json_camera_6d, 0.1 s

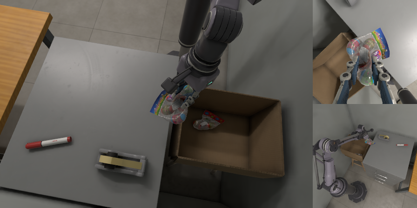R 69 -16 510, -17 48 86, -61 -73 29, 26. Camera 1357, 3 -32 -95
{"arm": {"position": [0.069, -0.016, 0.510], "rotation": [-0.773, 0.477, -0.418, -0.612, -0.735, 0.292], "gripper": 0.026}}

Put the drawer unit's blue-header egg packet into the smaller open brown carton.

{"arm": {"position": [0.120, -0.005, 0.522], "rotation": [-0.744, 0.563, -0.360, -0.662, -0.694, 0.284], "gripper": 0.025}}
